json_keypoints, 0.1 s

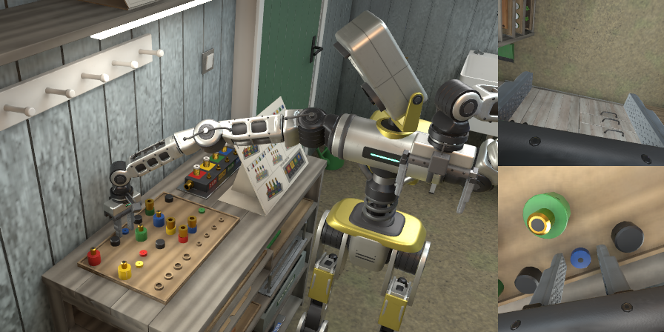R 305 -712 846, 0 0 -100, 99 -17 0, 38. L 381 136 1311, 0 0 -100, 0 100 0, 110. Base. Camera 1304 152 1857, -79 -35 -51, -44 90 6
{"right": {"points": [305.3, -711.4, 965.9, 276.8, -706.7, 845.9, 333.6, -716.4, 845.8]}, "left": {"points": [380.6, 135.6, 1431.3, 380.7, 200.5, 1311.3, 380.9, 70.5, 1311.4]}, "base": [0.0, 0.0, 0.000]}

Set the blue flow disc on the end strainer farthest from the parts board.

{"right": {"points": [304.4, -712.0, 965.9, 285.8, -709.0, 845.9, 322.9, -715.3, 845.9]}, "left": {"points": [380.6, 135.5, 1431.3, 380.7, 200.4, 1311.2, 380.8, 70.4, 1311.3]}, "base": [-0.1, 0.0, 0.000]}
